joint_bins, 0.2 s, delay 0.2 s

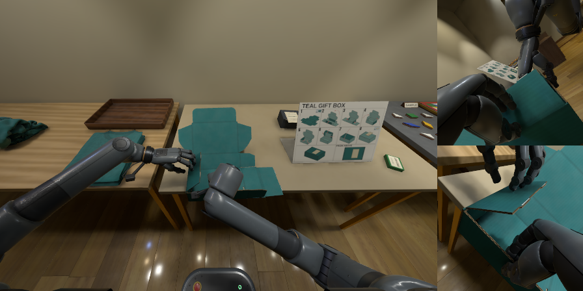R joints 15 18 -54 126 3 -100 50, 403 12 839, -16 -3 -99, 96 23 -17, 0, tips 17 40 123, 24 55 125, 6 53 124, -13 49 120. L joints 15 64 -22 116 118 -52 -61, 482 135 891, 8 -47 -88, -14 87 -47, 26, tips 18 -34 123, 26 -72 125, 6 -81 125, -16 -88 121. Torso joints 622. Base. Head 0 45. Camera 131 0 1379, 71 0 -71, 0 -100 0

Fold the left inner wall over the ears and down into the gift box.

128 128 128 128 128 128 128 0 128 128 128 128 128 128 128 128 128 128 128 128 137 126 114 129 112 132 141 109 128 130 128 129 124 127 128 126 128 128 127 128 128 128 128 128 128 128
